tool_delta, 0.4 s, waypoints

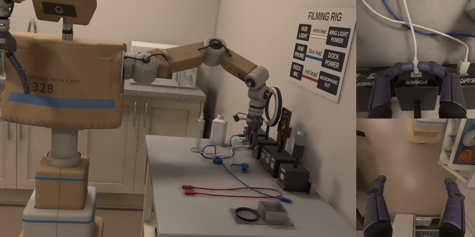R -454 236 1002, 0 100 0, 99 0 13, 126, tips 0 -74 146, 0 74 147. L 349 500 1493, -1 100 0, -12 0 99, 4, tips 0 11 128, 0 -10 129. Base. Camera 533, 3 26 96, 99 -11 0

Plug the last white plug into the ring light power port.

R500500500500500500500 L490500499500500500496t500485490i500524483 B500500500
